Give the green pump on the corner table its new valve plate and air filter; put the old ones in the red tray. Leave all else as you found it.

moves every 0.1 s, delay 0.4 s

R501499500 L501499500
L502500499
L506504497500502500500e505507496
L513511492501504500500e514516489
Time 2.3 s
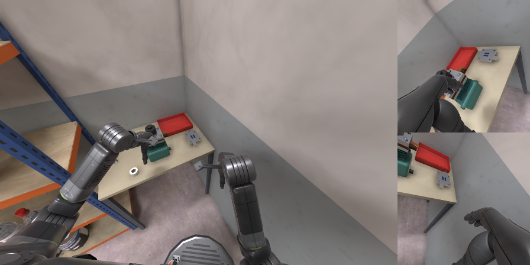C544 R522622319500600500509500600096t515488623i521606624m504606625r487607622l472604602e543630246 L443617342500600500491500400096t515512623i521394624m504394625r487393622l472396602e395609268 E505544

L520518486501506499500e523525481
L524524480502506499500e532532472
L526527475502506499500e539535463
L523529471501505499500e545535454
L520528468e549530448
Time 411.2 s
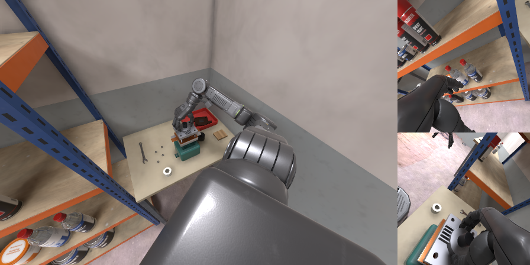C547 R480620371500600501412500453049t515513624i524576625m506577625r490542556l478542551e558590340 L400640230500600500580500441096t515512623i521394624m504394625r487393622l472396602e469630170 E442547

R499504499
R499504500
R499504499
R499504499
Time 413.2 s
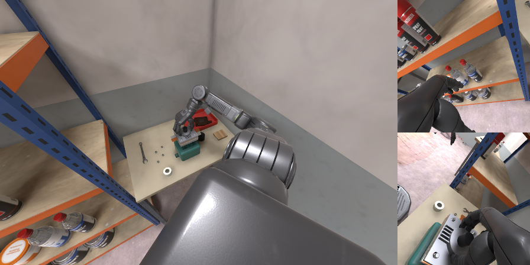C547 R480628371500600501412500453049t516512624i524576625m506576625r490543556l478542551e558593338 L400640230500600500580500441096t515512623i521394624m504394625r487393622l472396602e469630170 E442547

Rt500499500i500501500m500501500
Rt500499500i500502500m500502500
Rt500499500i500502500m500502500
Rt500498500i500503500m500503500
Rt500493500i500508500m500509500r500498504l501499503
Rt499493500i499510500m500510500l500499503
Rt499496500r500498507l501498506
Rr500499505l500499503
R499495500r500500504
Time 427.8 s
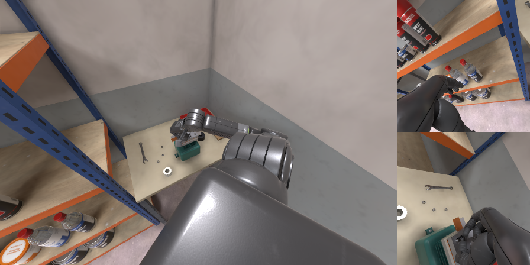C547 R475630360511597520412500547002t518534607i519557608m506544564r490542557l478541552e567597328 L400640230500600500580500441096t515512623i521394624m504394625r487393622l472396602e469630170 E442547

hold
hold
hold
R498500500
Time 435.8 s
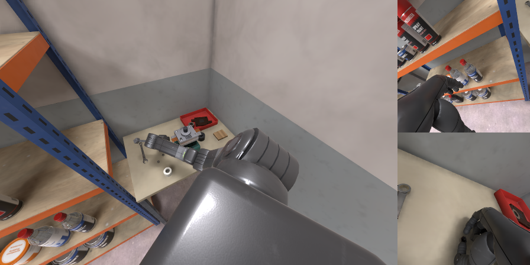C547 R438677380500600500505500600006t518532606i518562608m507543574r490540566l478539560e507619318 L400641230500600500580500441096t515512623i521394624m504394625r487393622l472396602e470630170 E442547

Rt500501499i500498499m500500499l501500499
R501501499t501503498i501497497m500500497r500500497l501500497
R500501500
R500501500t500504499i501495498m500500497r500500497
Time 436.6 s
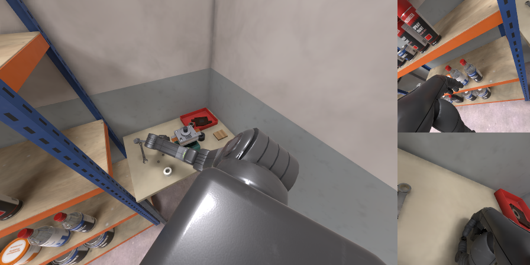C547 R438677380500600500505500600002t518534606i519558608m507543572r490540563l479539557e507619318 L400641230500600500580500441096t515512623i521394624m504394625r487393622l472396602e469630170 E442547

hold
Rm500500497
hold
Rm500501498r500501499l500501499
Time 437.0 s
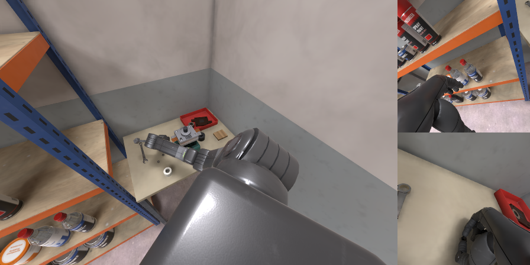C547 R438677380500600500505500600002t518534606i519557608m507543568r490540560l479539554e507619318 L400641230500600500580500441096t515512623i521394624m504394625r487393622l472396602e469630170 E442547

R500498500
R500496500
R499491500
R497484500
R492474501
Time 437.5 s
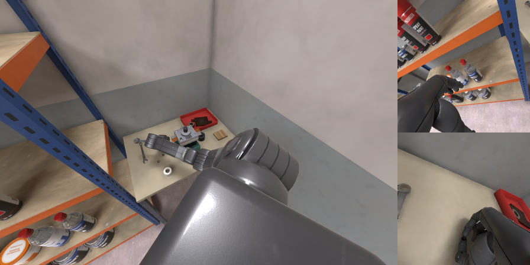C547 R438677380500600500505500600002t518534606i519557609m507544564r490542558l478541552e507619318 L400641230500600500580500441096t515512623i521394624m504394625r487393622l472396602e469630170 E442547

R485464503
R486455503
R494448501500500499500
R510449498500498497500
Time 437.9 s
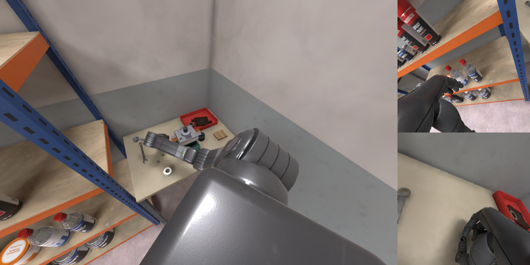C547 R437671380500600500505500600002t517533607i519557608m507544564r490542558l478541552e507618319 L400641230500600500580500441096t515512623i521394624m504394625r487393622l472396602e469630170 E442547

R524453495500495494500
R535459493500493491500e527497514
R541463492500494491500e531496514
R543466491500494491500
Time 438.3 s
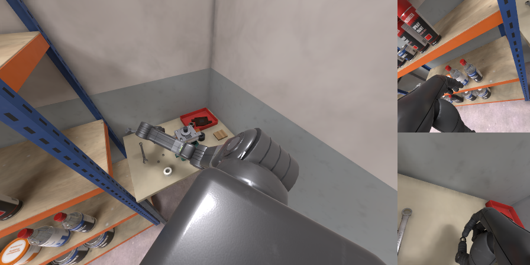C547 R436651380502600500503499600002t517533607i519557608m507544564r490542558l478541552e505616322 L400641230500600500580500441096t515512623i521394624m504394625r487393622l472396602e470630170 E442547

R544468491500493491500
R543469491500493491500
R541471492500494492500
R533480493500496494500
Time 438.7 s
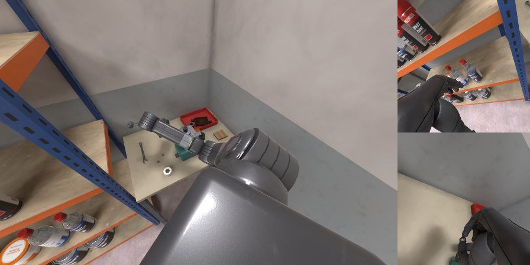C547 R450638378512599502496499600002t517533607i519557608m507544564r490542558l478541552e516615327 L400641230500600500580500441096t515512623i521394624m504394625r487393622l472396602e469630170 E442547

R521494496
R509503497
R502503499
hold
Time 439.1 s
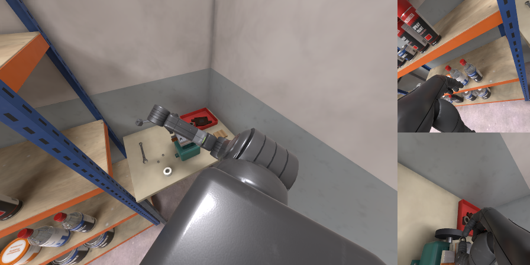C547 R466628375522598504487499599002t517533607i519557608m507544564r490542558l478541552e528613330 L400641230500600500580500441096t515512623i521394624m504394625r487393622l472396602e469630170 E442547

hold
hold
hold
hold
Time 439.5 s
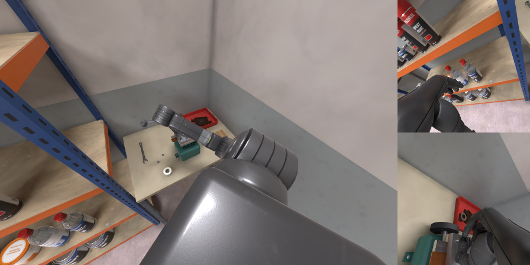C547 R468629374522597503487499599002t517533607i519557608m507544564r490542558l478541552e530613330 L400641230500600500580500441096t515512623i521394624m504394625r487393622l472396602e469630170 E442547

hold
R498500499
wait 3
R499499500
R499500501t501505497
R499502501
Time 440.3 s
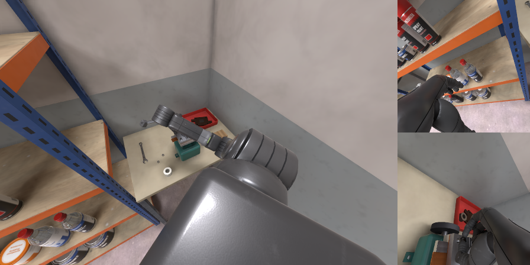C547 R468629374522597503487499599002t517533607i519557608m507544564r490542558l478541552e530613329 L400641230500600500580500441096t515512623i521394624m504394625r487393622l472396602e469630170 E442547

R499503500
R499504499
R499503499
hold
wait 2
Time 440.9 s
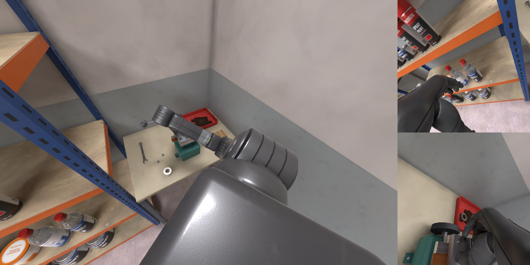C547 R468630375522597503487499599002t518533607i519557609m507544564r490542558l478541552e530613329 L400641230500600500580500441096t515512623i521394624m504394625r487393622l472396602e469630170 E442547

hold
hold
Rt500502499i500498499
Rt500500499i500499500
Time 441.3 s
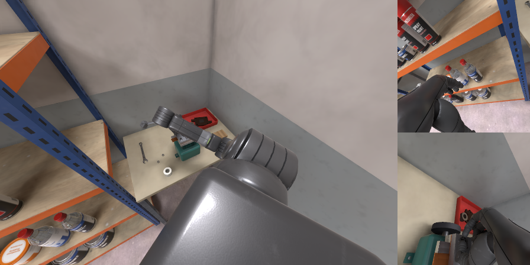C547 R468631375522597503487499599002t518533607i519557609m507544564r490542558l478541552e530613329 L400641230500600500580500441096t515512623i521394624m504394625r487393622l472396602e469630170 E442547

Rt500499500i500501500
Rt500498500i500502500
Rt500497501i500503500
Rt500494502i499508500m500499503r500500502l500500502
Rt500496500i499507499m500500506r500499504
Rm500499507l500498505
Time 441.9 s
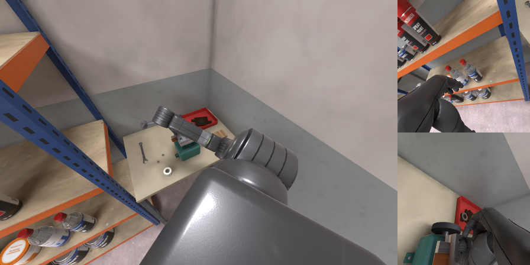C547 R468631375522597503487499599004t518532607i518558609m507544564r490542558l478541552e530613329 L400641230500600500580500441096t515512623i521394624m504394625r487393622l472396602e469630170 E442547

Rt500500499m500500506r500500504
Rm500500504r500501503l500500503
Rr500500502l501500502
Rm500500502r500500502
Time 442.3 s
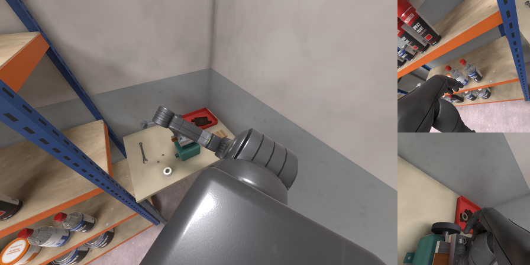C547 R468631375522597503487499599012t518527607i518565608m507544570r490541561l478540555e530613329 L400641230500600500580500441096t515512623i521394624m504394625r487393622l472396602e469630170 E442547

hold
Rr500499501l500500501
Rr500499501
R499498499
R496494497
R492490494500499500500t499500500i500501500
R483497489499495501500
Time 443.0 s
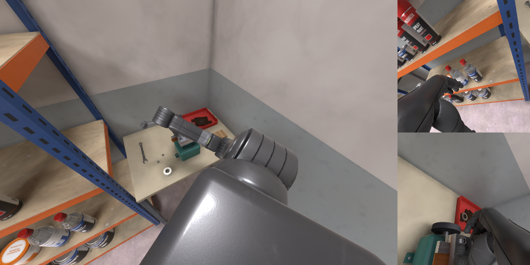C547 R468631375522597503487499599012t518528607i517566608m507543574r490540566l479539559e530613329 L400641230500600500580500441096t515512623i521394624m504394625r487393622l472396602e469630170 E442547

R476507484498491503500
R470516480497486505500
R469519479497483506500e501506492
R465522477497481506500
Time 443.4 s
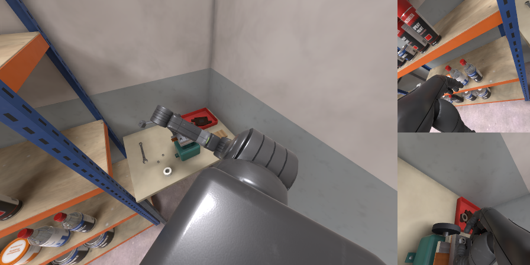C547 R465629373522598504485500599012t517528607i517566608m507543574r490540566l479539559e528613329 L400641230500600500580500441096t515512623i521394624m504394625r487393622l472396602e469630170 E442547

R463524475497481506500
R461526473497481506500
R463526474497480507500
R467525477497481507500
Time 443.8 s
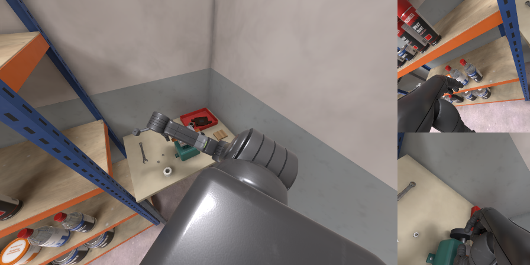C547 R453636365514599504465502593013t517528607i517567608m507543574r490540566l479539559e527616326 L400641230500600500580500441096t515512623i521394624m504394625r487393622l472396602e469630170 E442547

R473526481497482507500
R479532485498486505500
R486539489498490504500
R499543496
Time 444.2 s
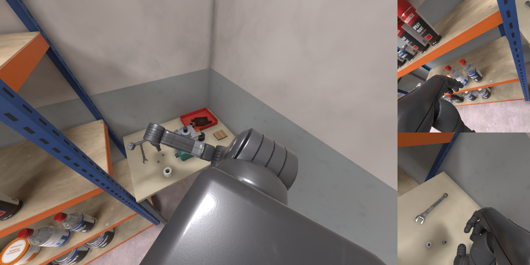C547 R438646355506600502442502581013t517528607i517567608m507543574r490540566l479539559e525619322 L400641230500600500580500441096t515512623i521394624m504394625r487393622l472396602e470630170 E442547

R511543503
R515536506
R511525505
R505513502
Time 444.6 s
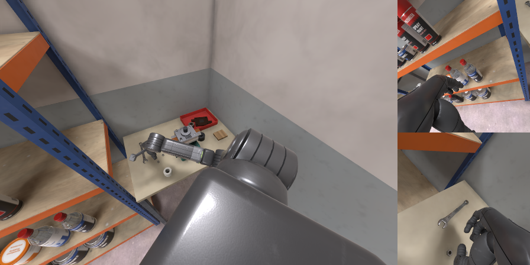C547 R433662351500600500430500572013t517528607i517567608m507543574r490540566l479539559e527621319 L400641230500600500580500441096t515512623i521394624m504394625r487393622l472396602e470630170 E442547

hold
hold
hold
R499505500500503500500i500499500
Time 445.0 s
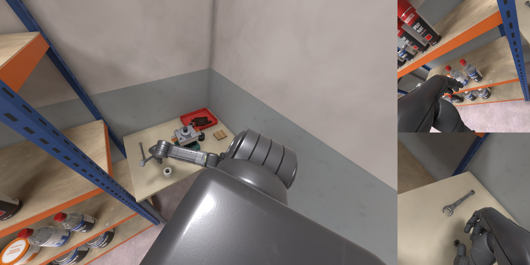C547 R437671352500600500430500572013t517528607i517567608m507543574r490540566l479539559e530622316 L400641230500600500580500441096t515512623i521394624m504394625r487393622l472396602e469630170 E442547

R499511499501506500500
R499514499501506500500
R500511499
R500506500
hold
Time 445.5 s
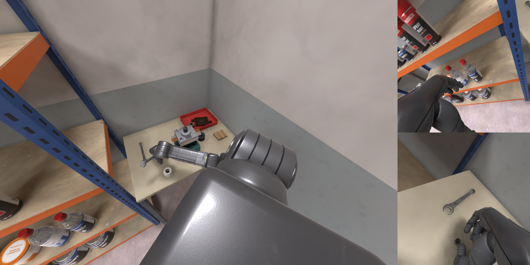C547 R437673353500600500432500573012t517528607i517566608m507543574r490540566l479539559e530623315 L400641230500600500580500441096t515512623i521394624m504394625r487393622l472396602e469630170 E442547

hold
R499499500
hold
hold
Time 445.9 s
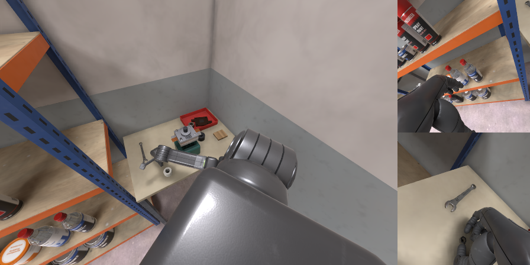C547 R437677352500600501435499576012t517528607i517566608m507543574r490540566l479539559e529623313 L400641230500600500580500441096t515512623i521394624m504394625r487393622l472396602e469630170 E442547

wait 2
R499500500t500503500i500497500
Rt501505500i501495500
hold
R500500500i500495500
Rt500502499i500495500
Ri500495500
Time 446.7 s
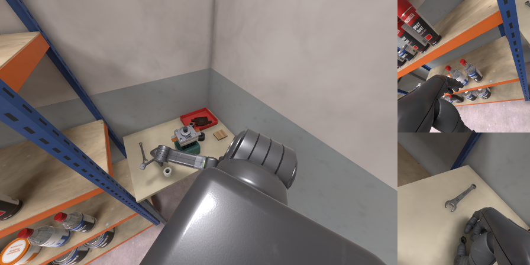C547 R437677352500600501435499576009t517530607i518564608m507543574r490540566l479539559e529623313 L400641230500600500580500441096t515512623i521394624m504394625r487393622l472396602e469630170 E442547

Rt500502500i501495500
Rt500500499i500499499m500500499
Rt500503498i500497498m500500497r500500497l500500498
R499501500
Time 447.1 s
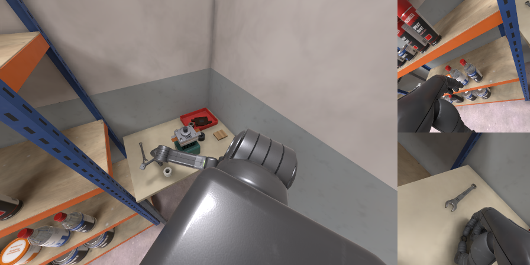C547 R437677352500600501435499576003t518533606i518558608m507543574r490540566l479539559e529623313 L400641230500600500580500441096t515512623i521394624m504394625r487393622l472396602e469630170 E442547

Rt501504498i501496498m500500497r500500497l501500497
Rt500503499m500500497r500500497
R500501499m500500497r500500497l501501498
Rm500500497r500500497l500500498
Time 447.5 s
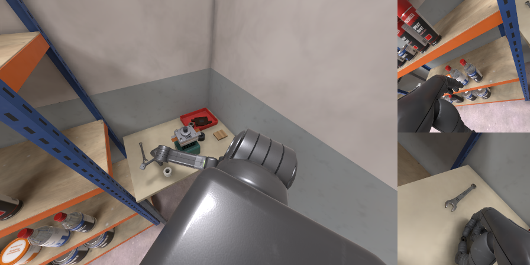C547 R437677353500600501435499576002t518533606i518557608m507543572r490540564l478539558e529623313 L400641230500600500580500441096t515512623i521394624m504394625r487393622l472396602e469630170 E442547

hold
Rm500500497r500501498l500500498
hold
hold
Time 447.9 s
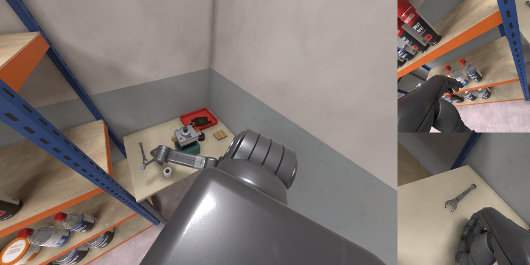C547 R437677353500600501435499576002t518534606i519558608m507543569r490540560l479540555e529624313 L400641231500600500580500441096t515512623i521394624m504394625r487393622l472396602e469630170 E442547

R499497500m500501498r499501499l500501499
R499493500
R498484500
R497475499
R492461497
R488451495
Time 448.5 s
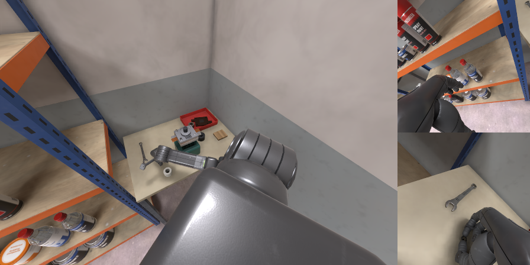C547 R437676352500600501435499576002t518534606i519557608m507544565r490542558l478541553e529623313 L400641230500600500580500441096t515512623i521394624m504394625r487393622l472396602e469630170 E442547

R486444495
R489441496
R498441501
R510444508499499499500
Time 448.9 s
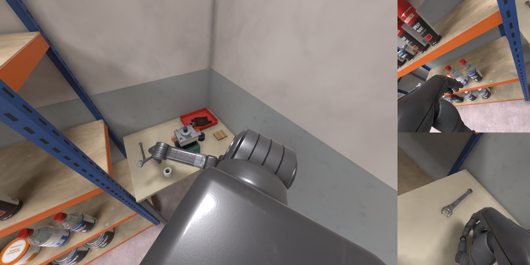C547 R434663351500600501435499576003t518534606i519557608m507544564r490542558l478541553e527622315 L400641230500600500580500441096t515512623i521394624m504394625r487393622l472396602e469630170 E442547

R524452518499496499500e514484525
R535461524500494499500e529481526
R544471528500493500500
R547477529500494500500
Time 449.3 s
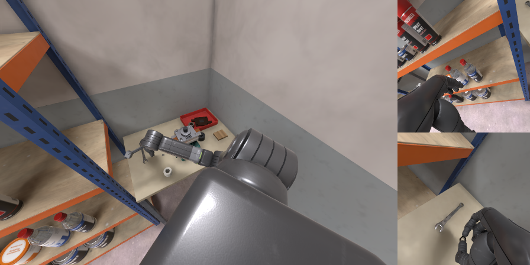C547 R433644351500600501435499576003t518534606i519557608m507544564r490542558l478541553e523620321 L400641231500600500580500441096t515512623i521394624m504394625r487393622l472396602e470630170 E442547

R548480530499494500500
R548481531500494500500
R548481531500494500500
R548482530500494499500
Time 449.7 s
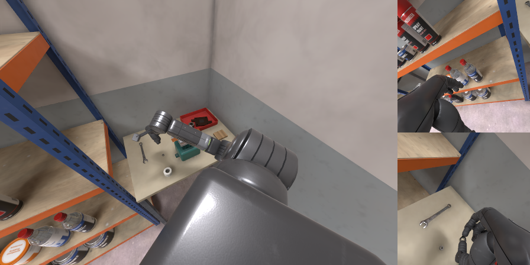C547 R447630360500600500430500571003t518534606i519557608m507544564r490542558l478541553e536612329 L400641230500600500580500441096t515512623i521394624m504394625r487393622l472396602e469630170 E442547

R548484530500493499500e533483499
R546489530500493499500e528488495
R538505525500495500500
R527521518
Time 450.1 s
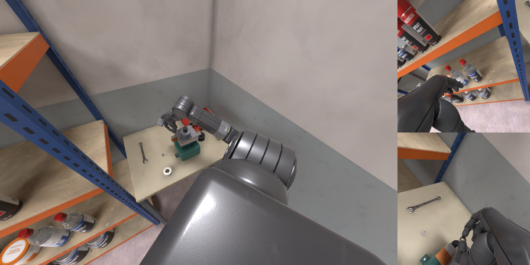C547 R465622372499600500424499565003t518534606i519557608m507544564r490542558l478541553e553604332 L400641230500600500580500441096t515512623i521394624m504394625r487393622l472396602e469630170 E442547

R513529508
R504524503
R499514500
hold
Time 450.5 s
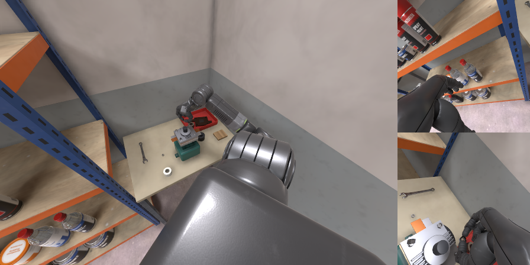C547 R482621383500600500419500559003t518534606i519557608m507544564r490542558l478541553e562602328 L400640230500600500580500441096t515512623i521394624m504394625r487393622l472396602e469630170 E442547

hold
hold
R498500499
R498501499t501503499r500501499
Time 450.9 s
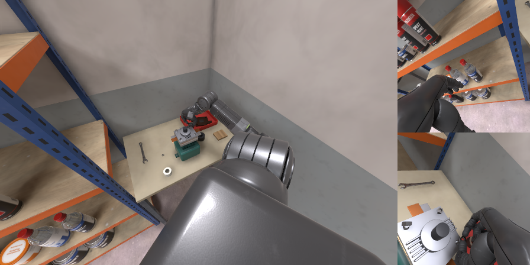C547 R484629384500600500419500559003t518534606i519557608m507544564r490542558l478541553e563604325 L400641230500600500580500441096t515512623i521394624m504394625r487393622l472396602e469630170 E442547

R498502499
R499503500
R499503500
R499503500
hold
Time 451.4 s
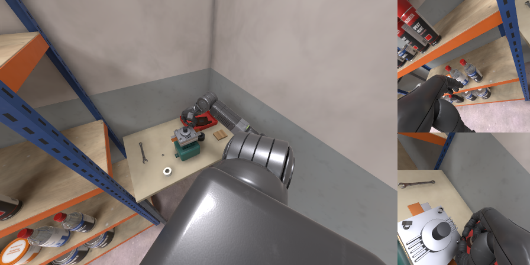C547 R484630384500600500419500559003t518533607i519557608m507544564r490542557l478541553e562604325 L400640230500600500580500441096t515512623i521394624m504394625r487393622l472396602e469630170 E442547

hold
Rt500505498i500496499
hold
hold
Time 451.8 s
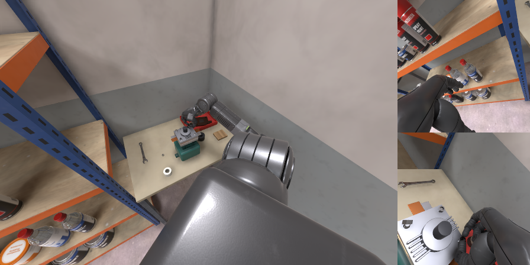C547 R484631384500600500419500559003t518533607i519557608m507544564r490542557l478541552e562604325 L400640230500600500580500441096t515512623i521394624m504394625r487393622l472396602e469630170 E442547

R499500500
hold
R498499501
hold
R497500500
R497500499
R498500498
hold
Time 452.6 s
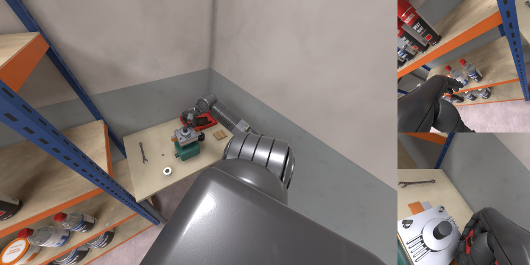C547 R484631385500600500419500559003t518533607i518556608m507544564r490542557l478541552e562604325 L400640231500600500580500441096t515512623i521394624m504394625r487393622l472396602e469630170 E442547

R499500498
R500500498
R500500499
R500500500
hold
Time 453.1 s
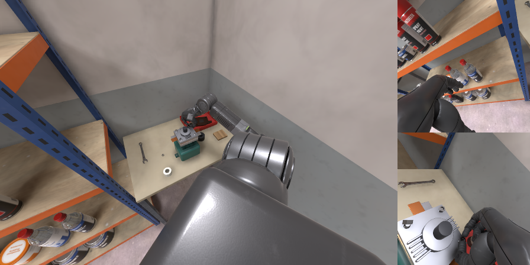C547 R484631384500600500419500559003t518533607i518557609m507544564r490542557l478541552e562604325 L400640230500600500580500441096t515512623i521394624m504394625r487393622l472396602e469630170 E442547

R500500501
R499500502
hold
R498499501
R497500500
R498500500
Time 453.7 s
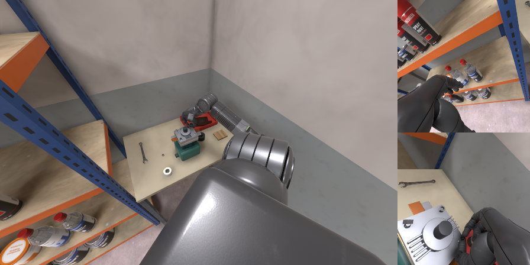C547 R485631385500600500419500559002t518533607i518557609m507544564r490542557l478541552e563604325 L400641230500600500580500441096t515512623i521394624m504394625r487393622l472396602e469630170 E442547

hold
R499500499
hold
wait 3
R498497499
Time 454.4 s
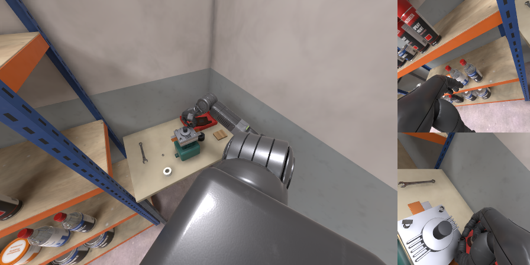C547 R484631384500600500419500559003t518533607i518557609m507544564r490542557l478541552e563604325 L400640230500600500580500441096t515512623i521394624m504394625r487393622l472396602e469630170 E442547

R498495499
R498494500
Ri501495497
Ri501496498
Rt499502499
Rt499502501i500498501m499499510r500498509l501498507
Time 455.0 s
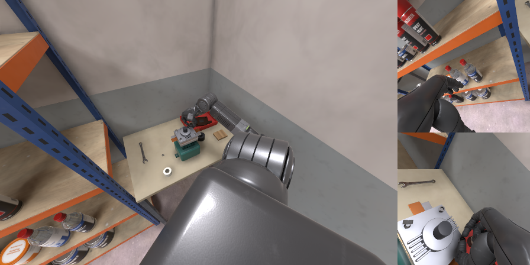C547 R484629384500600500419500559000t518537606i519554607m507544564r490542557l478541552e562604325 L400640230500600500580500441096t515512623i521394624m504394625r487393622l472396602e469630170 E442547

Rt499502501
Rt500503501i500499501
Rt500497500i499507500r500500502
Rt500491501i498512500
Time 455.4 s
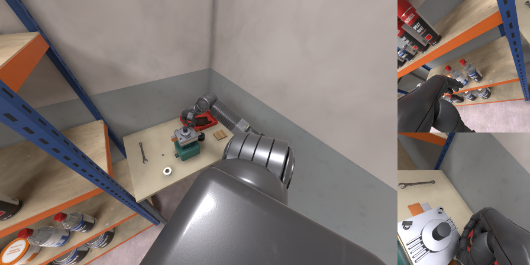C547 R484629384500600500419500559000t518539605i519552607m507544566r490542559l479540554e562604325 L400641230500600500580500441096t515512623i521394624m504394625r487393622l472396602e469630170 E442547

Rt500489501i498513500
Ri499508500
Rt500496500
Rt500499499
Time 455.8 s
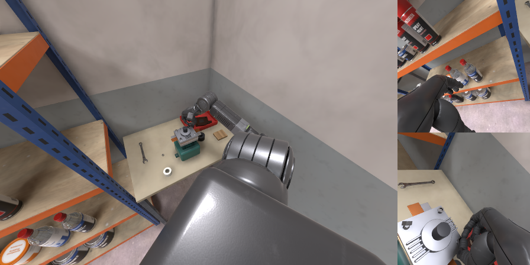C547 R484629384500600500419500559000t518536606i519557608m506543574r490540566l479539559e562604325 L400640230500600500580500441096t515512623i521394624m504394625r487393622l472396602e469630170 E442547

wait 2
R495493505
R489488513t500499500i500501500
R476491523500501500500
R464502529500503500500
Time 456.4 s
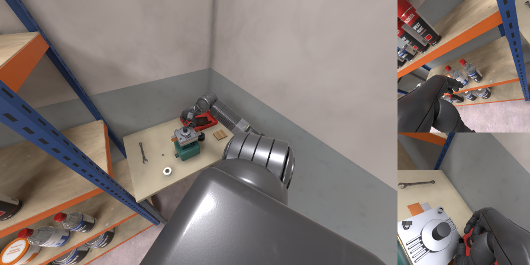C547 R484629384500600500419500559011t518529606i518565608m506543574r490540566l479539559e562604325 L400640230500600500580500441096t515512623i521394624m504394625r487393622l472396602e469630170 E442547

R454513525500509500500
R450520517500516500500
R446527506500520500500
R446531497501521500500
